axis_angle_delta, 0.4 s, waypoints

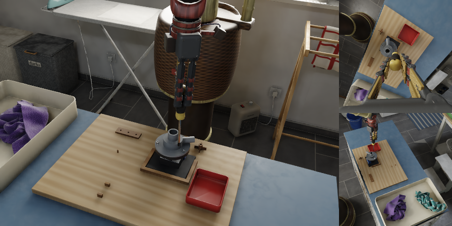R 640 197 309, 0 0 -100, 79 61 0, 31. Camera 1292 459 759, -74 -33 -59, -44 90 4

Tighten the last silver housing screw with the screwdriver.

position: 1.2 -1.3 0.2; rotation: 0.01 0.00 1.00 51.2; gripper: 0.0
